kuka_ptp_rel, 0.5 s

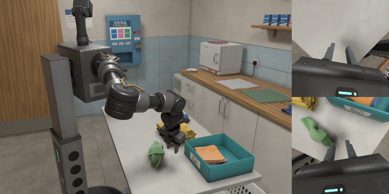R joints 98 118 -114 123 -63 -1 -99, 216 -548 937, 23 22 -95, 23 -96 -16, 33. L joints 96 60 -115 122 -43 0 74, 448 256 980, 13 -47 -87, -97 -26 -1, 35. Torso joints 813. Base. Camera -433 -1229 1533, 56 76 -34, 80 -60 -2

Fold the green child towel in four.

R: PTP_REL {A1 1.76, A2 9.08, A3 -7.60, A4 -5.12, A5 6.98, A6 9.27, A7 -28.02}
R: GRIP(29.5)
L: PTP_REL {A1 -0.28, A2 -0.07, A3 -0.08, A4 -0.10, A5 0.21, A6 -0.20, A7 -0.17}
SET_torso({t1 2.1})
